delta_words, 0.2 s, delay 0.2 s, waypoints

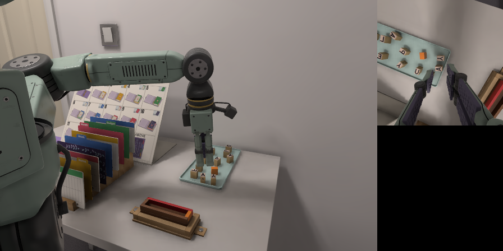R 44 291 585, 9 99 13, -5 14 -99, 27. Base. Camera 387, 0 33 94, 100 0 0

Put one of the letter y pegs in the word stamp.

R right 19 down 24 away 7 tipnear 7 cw 1 tipleft 6 close 1 B499500500
